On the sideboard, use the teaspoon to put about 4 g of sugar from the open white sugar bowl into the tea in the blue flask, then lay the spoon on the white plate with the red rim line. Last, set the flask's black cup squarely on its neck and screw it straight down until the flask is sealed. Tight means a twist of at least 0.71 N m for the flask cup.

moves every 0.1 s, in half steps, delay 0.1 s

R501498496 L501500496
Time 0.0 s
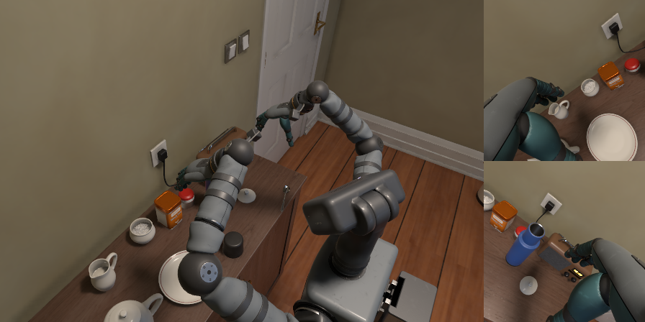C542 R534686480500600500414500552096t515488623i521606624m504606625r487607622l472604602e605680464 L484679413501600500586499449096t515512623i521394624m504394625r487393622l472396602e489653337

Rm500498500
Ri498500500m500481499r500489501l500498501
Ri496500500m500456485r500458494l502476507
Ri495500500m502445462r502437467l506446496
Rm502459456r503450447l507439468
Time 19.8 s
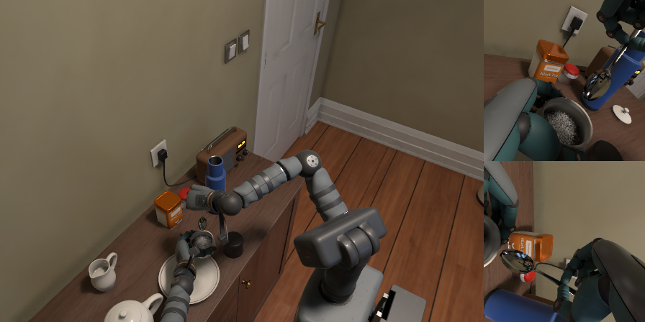C542 R477728445504568573400504502000t518536606i519552608m506543568r490541560l479541554e556682445 L479759429558545568576500435074t516497625i521411625m504405625r487407622l473412609e473718317

hold
hold
R502498499
R502498499500498500500
L504500501
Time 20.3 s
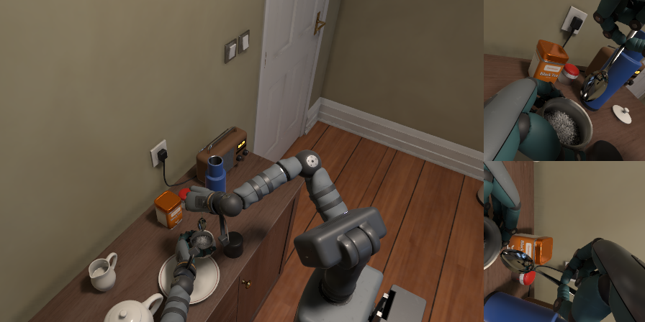C542 R477728445503568573400504501000t518536606i519552608m506543568r490541560l479541554e556682445 L479759429558545568576500435074t516497625i521411625m504405625r487407622l473412609e473718317

hold
L502500500
hold
hold
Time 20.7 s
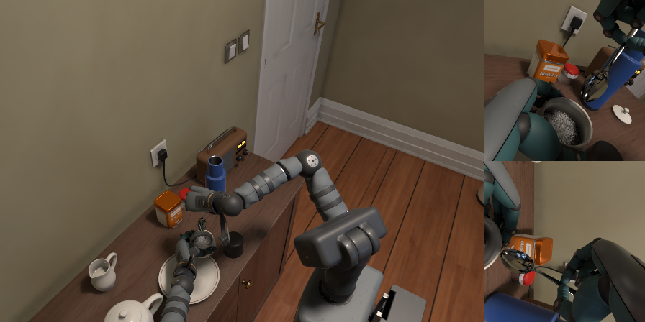C542 R477728445503568573400504501000t518536606i519552608m506543568r490541560l479541554e557682445 L479759429558545568576500435074t516497625i521411625m504405625r487407622l473412609e473718317

R498512491502492499500 Lt500466496m500510499
R494524484506484500500
R492528482509480498500
R494528484509482498500e492506500
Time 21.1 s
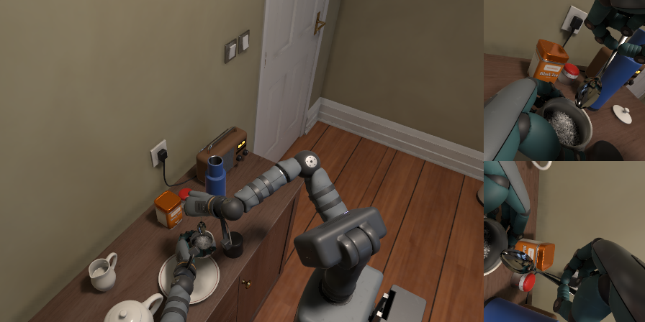C542 R476732443498566575400504493000t518536606i519552608m506543568r490541560l479541554e556683445 L479759429558545568576500435074t515497624i521412625m504405625r487406622l473412609e473718317

R499530487508488500500
R502530492506496501500
R503530497504500501500
R502530500504500501500
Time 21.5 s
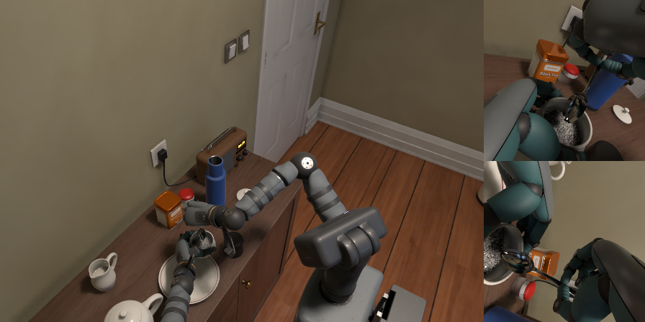C542 R475739441492561579401505486000t518536606i519552608m506543568r490541560l479541554e553685445 L479759429558545568576500435074t515497624i521412625m504405625r487406622l473412609e473718317

R501530502504500501500
R501528502
R502528499
R505528495498500500500
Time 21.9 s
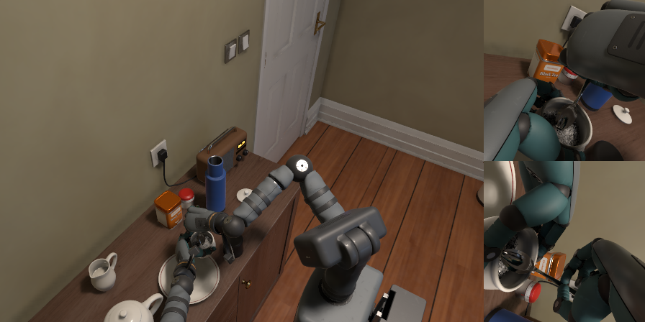C542 R474746442492560580401505487000t518536606i519552608m506543568r490541560l479541554e551688446 L479759429558545568576500435074t515497624i521412625m504405625r487406622l473412609e473718317

R506522493490500500500
R506518493480502497500
R505514497475504494500
R502510499473504493500e508508510
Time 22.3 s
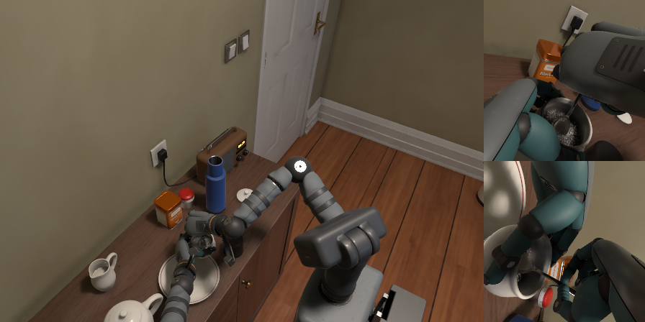C542 R475750440494568573401506487000t518536606i519552608m506543568r490541560l479541554e551690447 L479759429558545568576500435074t515497624i521412625m504405625r487406622l473412609e473718317

R504506501470508495500e510506511
R506502501470510495500
R505502505470510495500
R504502507472510497500
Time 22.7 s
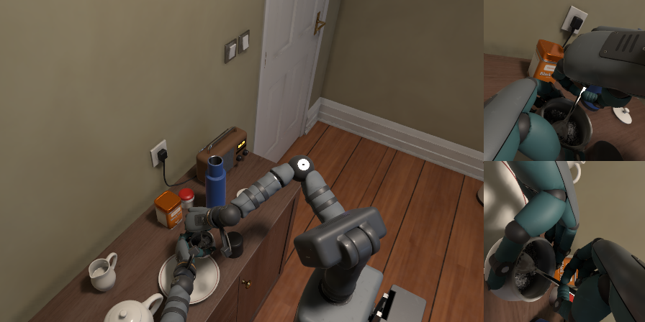C542 R476752440503584554401508492000t518536606i519552608m506543568r490541560l479541554e554693451 L479759429558545568576500435074t515497624i521412625m504405625r487406622l473412609e473718317

R505500512472512497500 Lt503466496r501506501
R505500512472512497500
R507500514472510497500
R506502516471510499500
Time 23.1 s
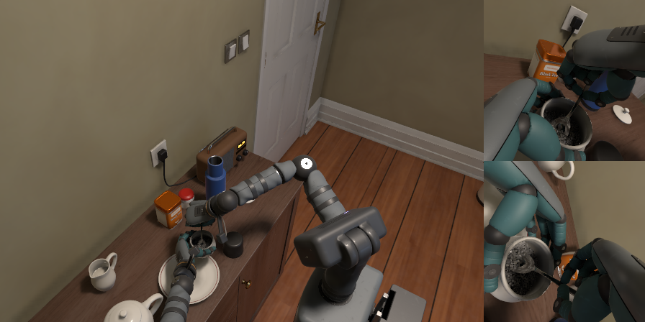C542 R477753442509594534400510499000t518536606i519552608m506543568r490541560l479541554e558696455 L479759429558545568576500435074t516497625i521412625m504405625r487406622l473412609e473718317

R506502516473512500500
R507502514473512500500
R507502512471510501500
R510502511471510501500
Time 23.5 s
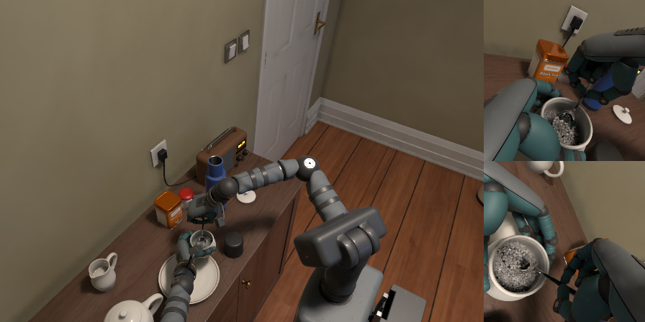C542 R478754445511599512401510505000t518536606i519552608m506543568r490541560l479541554e561700458 L479759429558545568576500435074t516497625i521412625m504405625r487406622l473412609e473718317

R510502511471510501500
R508500508473510501500
R507494506473510501500
R507488504472508503500e511510507
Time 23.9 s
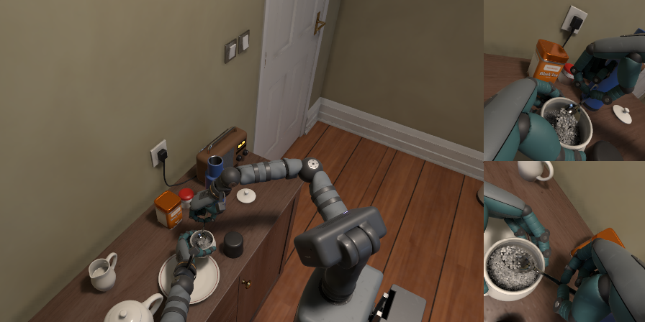C542 R479754446510599490401511511000t518536606i519552608m506543568r490541560l479541554e565704461 L479759429558545568576500435074t516497625i521412625m504405625r487406622l473412609e473718317

R506490501483504502500
hold
hold
R501500496500500500500
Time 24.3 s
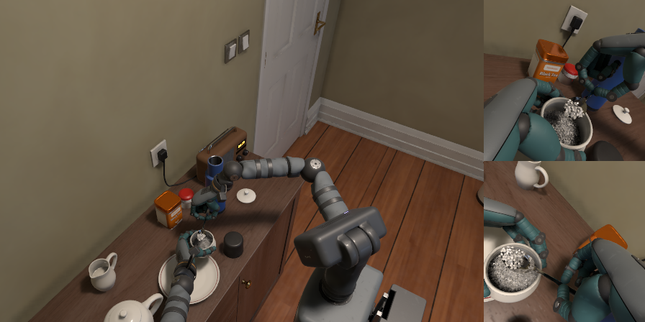C542 R480753447509598482401511511000t518536606i519552608m506543568r490541560l479541554e566705462 L479759429558545568576500435074t516497625i521412625m504405625r487406622l473412609e473718317

hold
hold
hold
R510468494500504500500 L496500501500498500500t501466496r501505500
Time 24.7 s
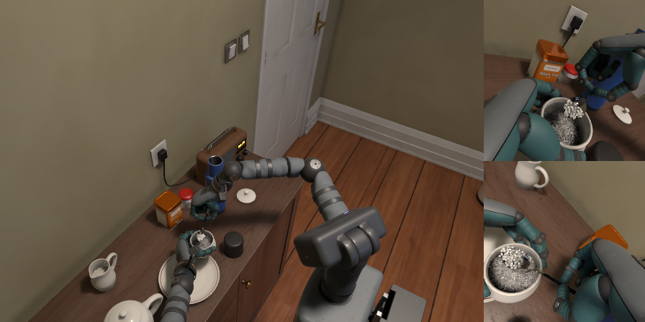C542 R480753446509598482401511512000t518536606i519552608m506543568r490541560l479541554e566705462 L479759429558545568576500435074t516497625i521412625m504405625r487406622l473412609e473718317

R520440495500510500500 L485502502500494500500
R531430501500520500500 L474502506500488500500
R538436512500530500500 L463504509500484500500
R544440521500534500500 L452506513500480500500
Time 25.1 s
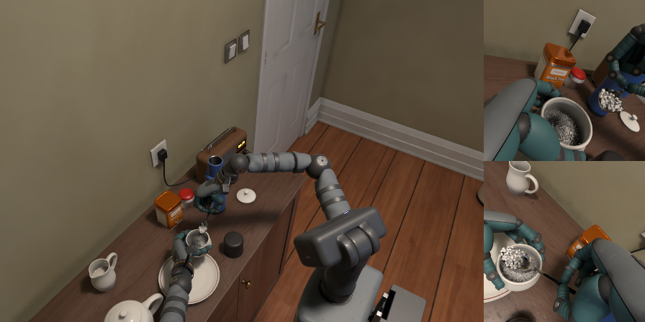C542 R484741447507598481403511523000t518536606i519552608m506543568r490541560l479541554e570700462 L474760431554545571580500440074t515497625i521412625m504405625r487406622l473412609e473720318

R548446532500536498500 L442506517500476502500
R547448545500536498500e533476498 L440506518500472502500
R546452555500534498500e532480498 L442506519500470500500
R544456564500532498500e527490499 L442506519500468500500
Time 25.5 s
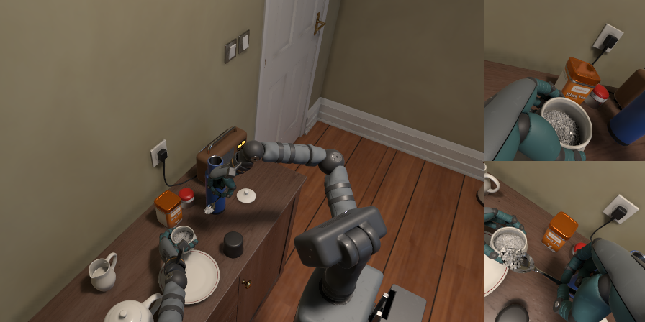C542 R494729455502598480413511548000t518536606i519552608m506543568r490541560l479541554e579695462 L461762435539546580590500456074t515497625i521412625m504405625r487406622l473412609e473726321

R540462572502532499500e519494499 L441504520502468500500
R536466577502530499500e513496499 L441504520502466500500
R532470578500526500500e504496499 L441504520500464500500
R525476582500524500500 L443504521500464500500
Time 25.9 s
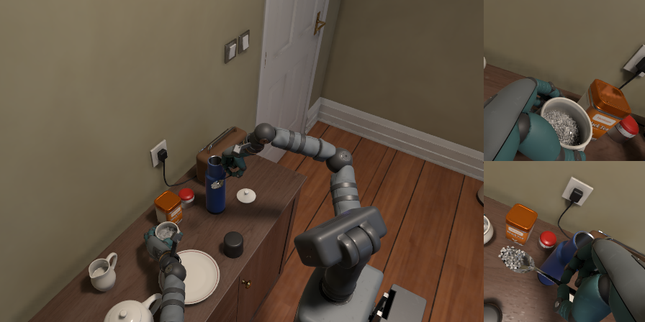C542 R502721472498598480427512567000t518536606i519552608m506543568r490541560l479541554e585693462 L446763441518546587598500480074t515497625i521412625m504405625r487406622l473412609e475734327

R520482585502524499500 L447504522500462502500
R514488584502522499500 L450506520500462502500e519514566
R507494580502518500500 L452508521502464500500e523508572
R496504565502512500500 L456512520502462500500
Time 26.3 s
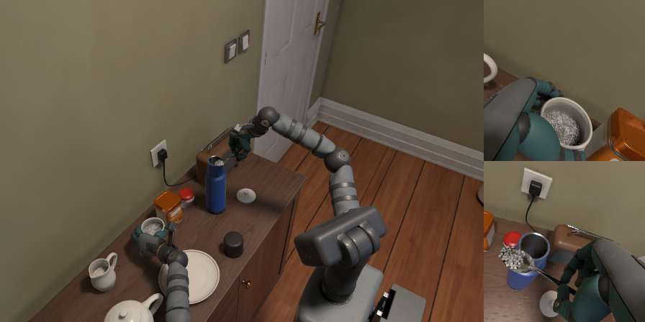C542 R505718494494598481441512580000t518536606i519552608m506543568r490541560l479541554e582693461 L431766447490546588599500512074t515497625i521412625m504405625r487406622l473412609e479739343

R491512545502508500500 L463516518500464500500
R495508521 L474520512500478500500
R500500502 L484520504500492500500
L492520500
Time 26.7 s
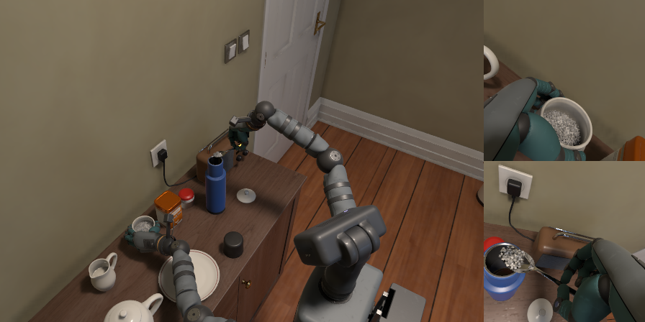C542 R504720501494598482444512582000t518536606i519552608m506543568r490541560l479541554e578693461 L424771451474546585596500529074t515497625i521412625m504405625r487406622l473412609e485741355

L497516497
L500510498
L503502497
hold
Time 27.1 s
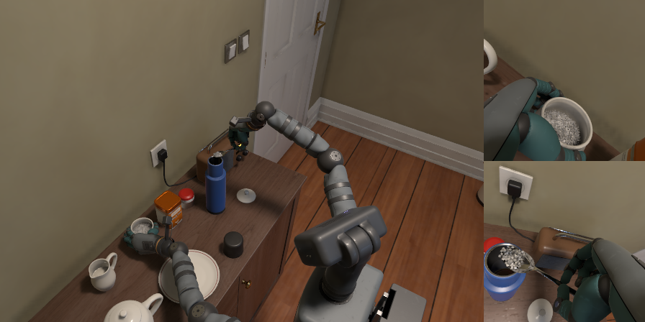C542 R504719501493598482444511582000t518536606i519552608m506543568r490541560l479541554e578693461 L423773451474546585596500529074t516497625i521411625m504405625r487406622l473412609e487742357

hold
R495490497508498485500 Lt500474498i500514500m500508500r501504500
R491482496517494473500 L502498492t500491500i500505500m500503500r500501500
R487480493520492470500 L500496492t500501500i500499500m500499500r500499500
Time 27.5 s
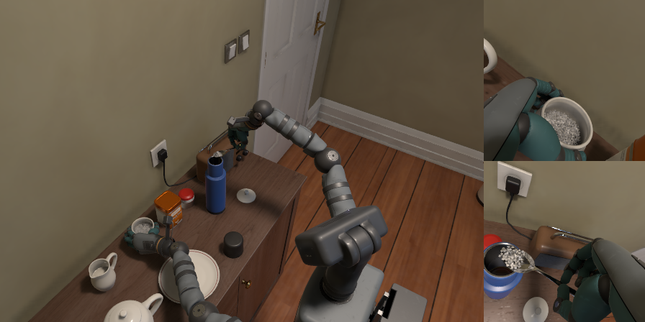C542 R503718501504599488443512581000t518536606i519552608m506543568r490541560l479541554e572691458 L424773451474546585596500529075t516498624i521411625m504405625r487406622l473412609e487742357

R491480494521492472500 L502494490t500501500m500498500r500498500l500498500
R491480494521492472500 L504492491t500501500i500498500m500498500r500497500l500499500
R489482493521490472500 L504492493t500501500i500497500m500497500r500497500l500497499
R486484490521488472500 L504492493t500505500i500492500m500495500r500494500l500494498
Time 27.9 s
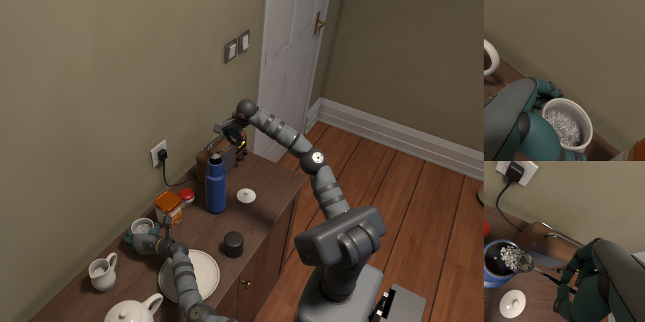C542 R502714502523597502441512580000t518536606i519552608m506543568r490541560l479541554e563688453 L424772450474546585596500529079t516500624i521409625m504403625r487404622l473411609e486742355

R486486490523488475500 L504492491t500510499i500489500m500491500r500492500l500487494
R486488490522486477500 L506478483t500511499i500491500r500492500l500488495
R486490490522484477500 L511464472i500493499r500494500l500492496
R484490488524484477500 L513456464i500496499l499495497e473482458
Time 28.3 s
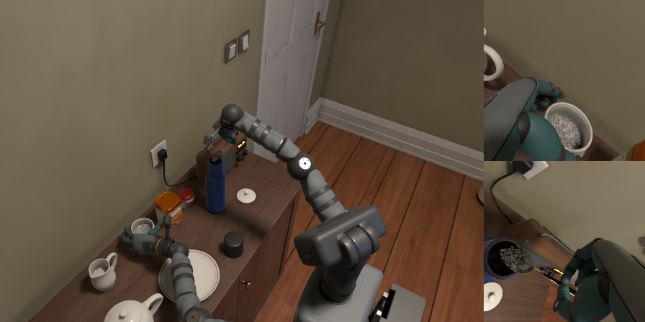C542 R498710502541588524434511574000t518536606i519552608m506543568r490541560l479541554e551687445 L425768447474546585596500529096t516512623i521396625m504394625r487394622l473398603e483741350

R485490486526484480500t502504498i500497499 L512454462e475478459
R485490484526484480500 L512454462t499500500e479478462
R485490484525484482500e487492484 L510454467
R483492484525484482500 L500452482504506501500
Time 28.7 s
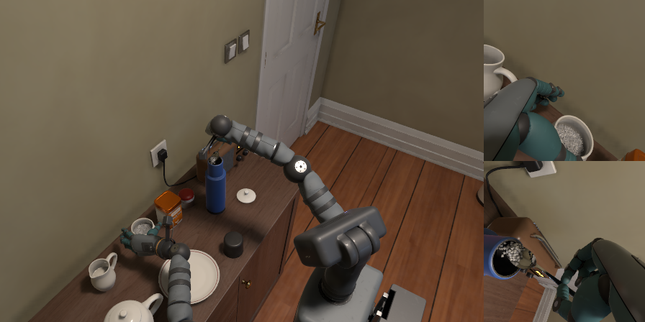C542 R494708500550574545427508568000t519536607i519552608m506543568r490541560l479541554e550686442 L427758439474546585596500529096t515513623i521394624m504394625r487393622l473399604e477736340

R486490482525484482500 L490446498510512502500
R486494480525482483500 L481444501514520501500
R488494481524484485500e499504504 L478440499518524502500
R495494486516490492500 L479432486518526502500
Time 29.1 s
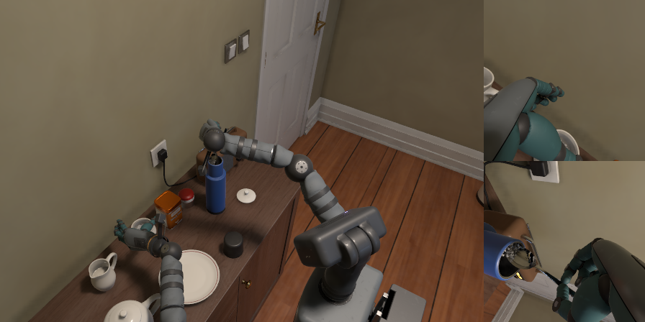C542 R490705497552556565420506559000t519536607i519552608m506543568r490541560l479541554e551684442 L423745440486537592599499516096t515512623i521394624m504394625r487393622l473399604e476732336

R500496494507496496500 L483430479518524502500
R504486499 L487436476516520502500
R504476499 L493452480512518501500e494468482
R508458492 L497474489508510502500e498474493
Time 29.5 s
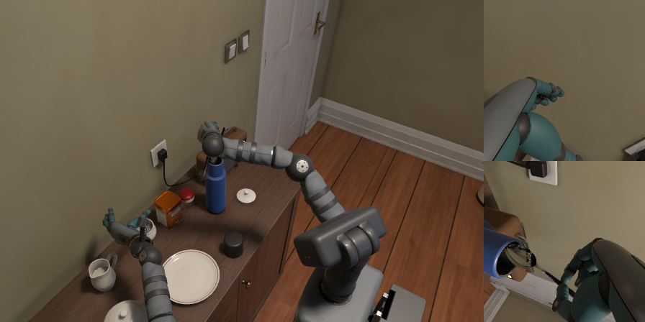C542 R490703497552553567419506558000t519536607i519552608m506543568r490541560l479541554e551684442 L421733436499527596600499501096t515512623i521394624m504394625r487393622l473399604e474728330

R510452476498500501500 L501490494e500492502
R511476439486498507500
R511508408475494510500
R509528397472494512500
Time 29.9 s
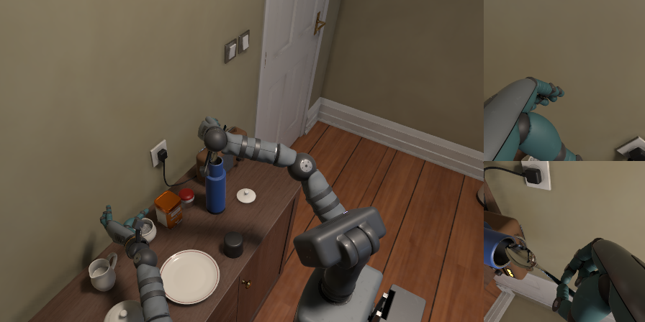C542 R491697488549559564418507556000t519536607i519552608m506543568r490541560l479541554e552680439 L420730435502524597600500498096t515512623i521394624m504394625r487393622l473399604e474725328

R505538398472496514500e516486502
R500546401472496514500e511490499
R499552403470496511500e505500503
R496556406470494511500e498508508
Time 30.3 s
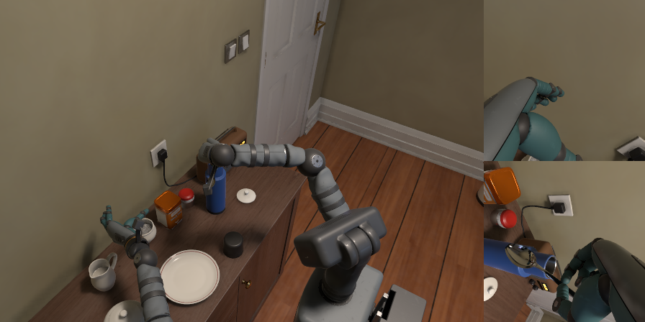C542 R491706465540575552414510551000t519536607i519552608m506543568r490541560l479541554e558677440 L420730435502524597600500498096t515512623i521394624m504394625r487393622l473399604e474725328

R494560410472494512500
R490564415472496512500
R485568418472496512500
R482572421472494512500
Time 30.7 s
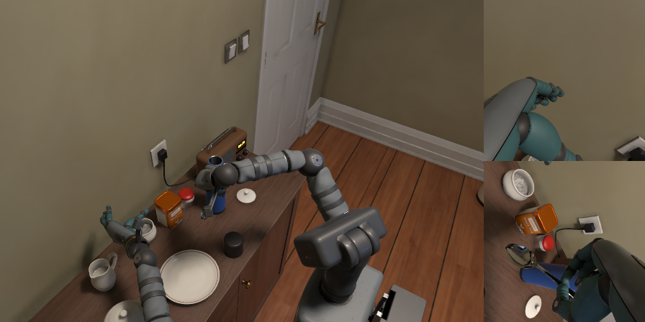C542 R488723443530589535411513544000t519536607i519552608m506543568r490541560l479541554e557680443 L420730435502524597600500498096t515512623i521394624m504394625r487393622l473399604e474725328

R481574425472494512500t500504497
R480578431472496512500
R479582437472494512500
R475586444472494512500
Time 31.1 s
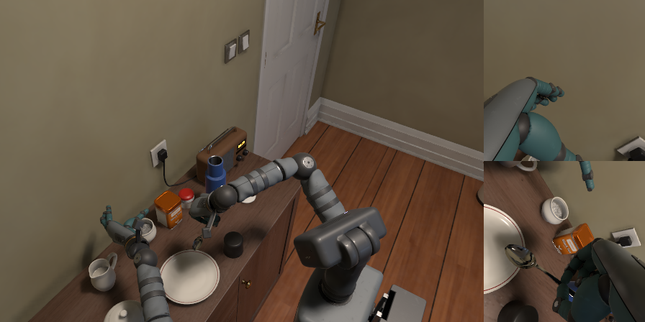C542 R482740427521596517408513538000t519536606i519552608m506543568r490541560l479541554e552688446 L420730435502524597600500498096t515512623i521394624m504394625r487393622l473399604e474725328

R473588450472494512500
R471592458472494512500
R471596468474496514500e480564516
R472596481474496512500e486564515
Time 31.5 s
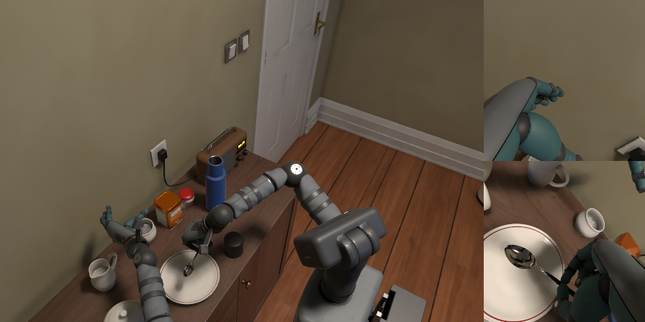C542 R475761416512599497406512531000t519536606i519552608m506543568r490541560l479541554e548700450 L420730435502525597600500498096t515512623i521394624m504394625r487393622l473399604e474725328

R474592489479496511500e487564511
R480578499488496507500e488554505
R489562503495498503500
R495546503
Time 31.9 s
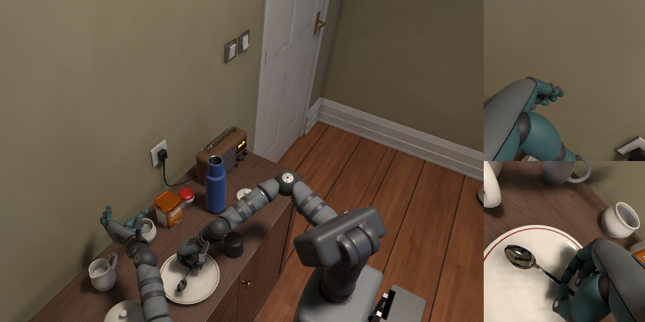C542 R470779415508599486404512527000t519536606i519552608m506543568r490541560l479541554e545712451 L420730435502525597600500498096t515512623i521394624m504394625r487393622l473399604e474725328

R499534504
R501518502
hold
hold
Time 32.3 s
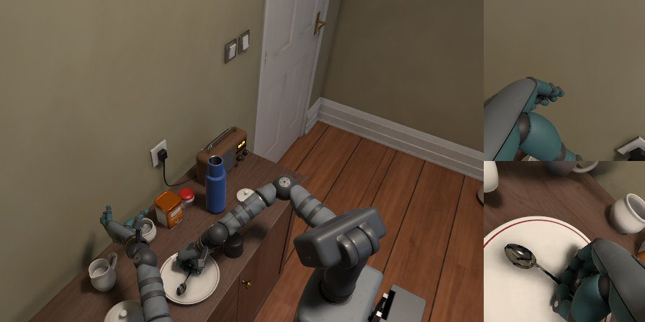C542 R470784415508599486404511527000t519536606i519552608m506543568r490541560l479541554e545715451 L420730435502524597600500498096t515512623i521394624m504394625r487393622l473399604e474725328

hold
hold
R504500501
R503500503t500504498i501497498
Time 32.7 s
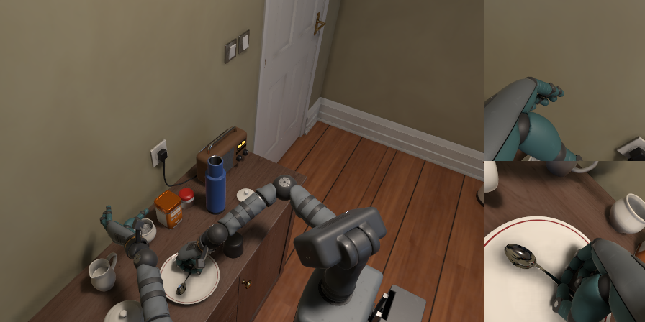C542 R470784415508599486404511527000t519536606i519552608m506543568r490541560l479541554e545715451 L420730435502524597600500498096t515512623i521394624m504394625r487393622l473399604e474725328

hold
hold
hold
R504496501t500502499i500498499
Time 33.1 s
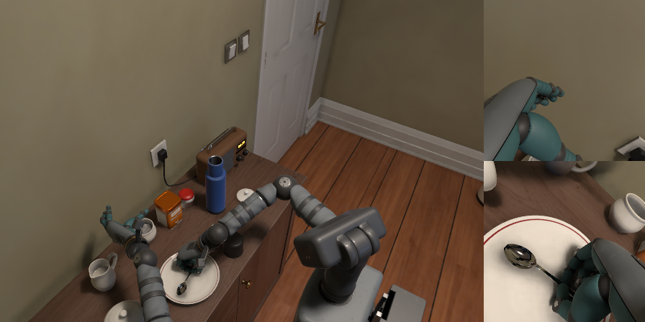C542 R470784416508599486404511527000t519536606i520552608m506543568r490541560l479541554e545715452 L420730435502524597600500498096t515512623i521394624m504394625r487393622l473399604e474725328

R504494501t499500500i499500500
R502494499t500499500i500501500
R502494499t500498500i500502500
R502494499t500497500i500503500
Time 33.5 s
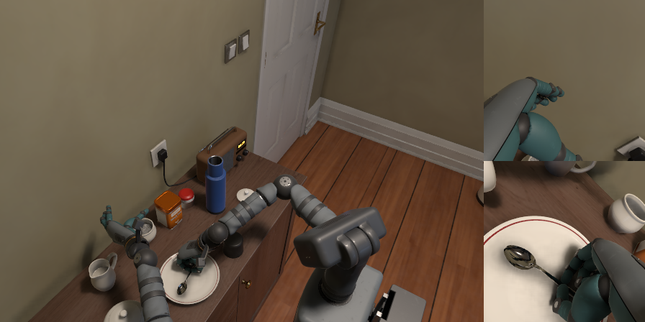C542 R470783416508599486405511528000t518535606i519553608m506543568r490541560l479541554e545714452 L420730435502524597600500498096t515512623i521394624m504394625r487393622l473399604e474725328

R502488499t500497500i500503500
R502466499t500492500i499511500m500500502r500500502l500500502
R506444501t499488502i498515500m500500504r500499503
R516434512501492502500t497485502i497518500m500500505l500500503e520466509
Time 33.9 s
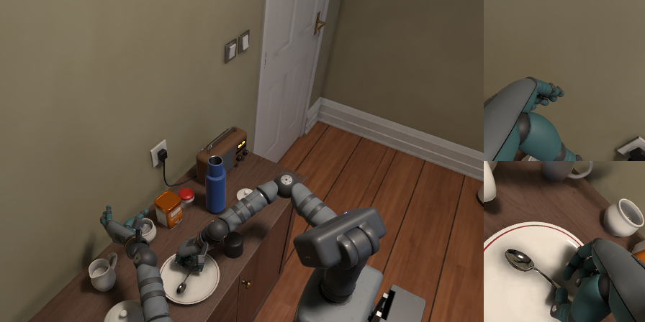C542 R470776416507599486405511528012t518527607i518564608m506543570r490540562l478541555e546711452 L420730435502524597600500498096t515512623i521394624m504394625r487393622l473399604e474725328

R527436525503484503500t496483508i497518503m500500504r500499503
R546450540503476503500t497484513i498517512r500500502l500500502
R562462550505470505500t499482515i499517517r500500502 L504500501
R571464555506466508500t503482509i500513512l500499501
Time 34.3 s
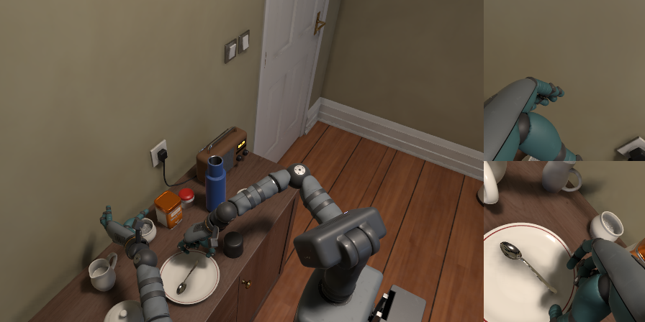C542 R479764424506599491401507511045t515505621i515588621m506543574r490540565l478541558e559706459 L420730435502524597600500498096t515512623i521394624m504394625r487393622l473399604e474725328

R576464552505464505500t502484503i500511505r500500501
R577462546505464503500t500491500i500510500
R577462540507466506500i500507499l501499501
R572468532507466506500e576506511
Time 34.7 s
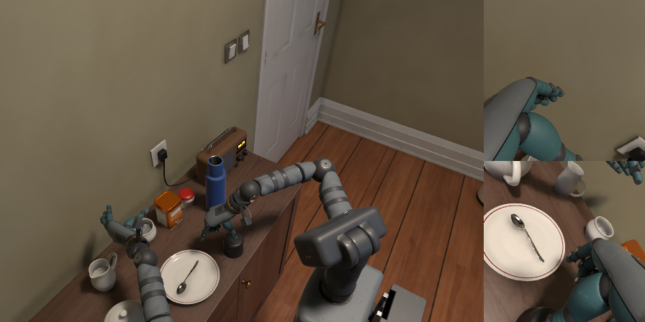C542 R495756435502600496401502485068t516490624i515602625m506543574r490540566l478540559e580709466 L420730436502524597600500498096t515512623i521394624m504394625r487393622l473399604e474725328

R564480524507466504500
R542508513504476501500
R522534503502490500500
R509528498
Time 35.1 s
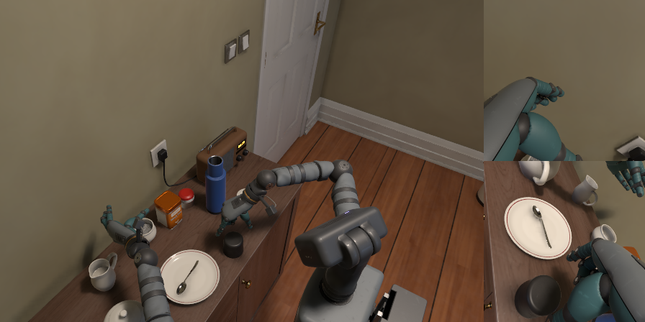C542 R505756439500600500405500468068t516490624i515602625m506543574r490540566l479539559e590710467 L420730436502525597600500498096t515512623i521394624m504394625r487393622l473399604e474725328

hold
R501500496
R500500498500498500500
hold
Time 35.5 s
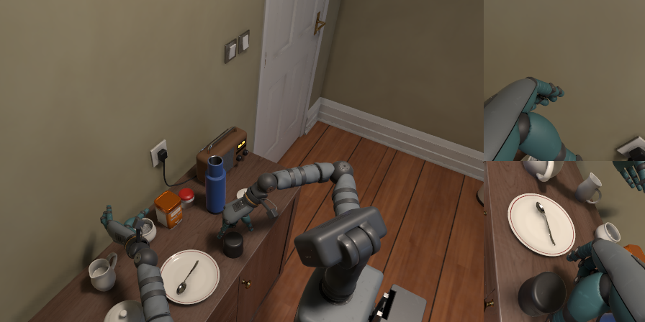C542 R505758439500600500405500468068t516490624i515602625m506543574r490540566l479539559e591712467 L420730436502525597600500498096t515512623i521394624m504394625r487393622l473399604e474725328

hold
R501498496
hold
Rm500500501
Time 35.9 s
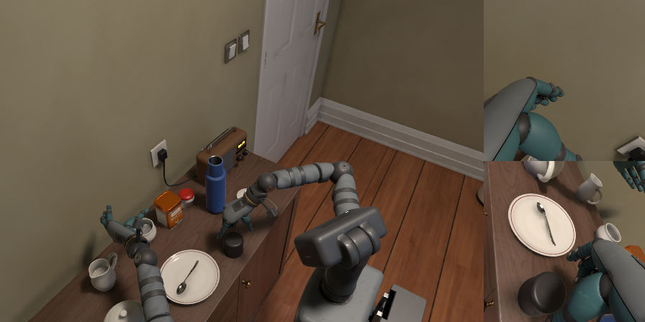C542 R505758439500600500406500467068t516490624i515602625m506543574r490540566l479539559e591712467 L420730436502525597600500498096t515512623i521394624m504394625r487393622l473399604e474725328

Ri502502500m499501512r500499505l500500501
Rt500499499i504503499m498510532r499503527l501498514
Rt500498499i505503499m498538546r497528550l499509538
Ri504502500m498559537r496561548l493541547
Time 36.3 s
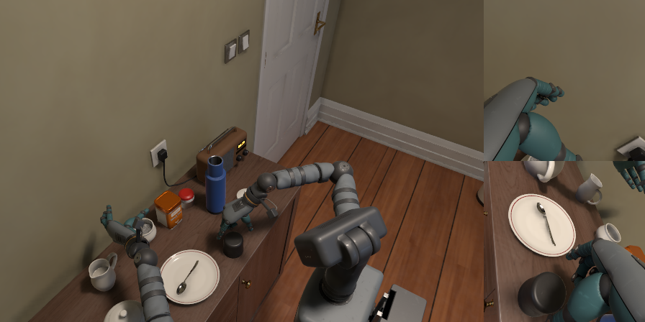C542 R505758439500600500406500467075t516490623i519605624m504554608r489543595l480537577e591712467 L420730436502525597600500498096t515512623i521394624m504394625r487393622l473399604e474725328

Rm500545518r498559527l492564527
Rm500525502r500536505l492554504
Rm500511499r501515498l499528493
Rm500507500r500508499
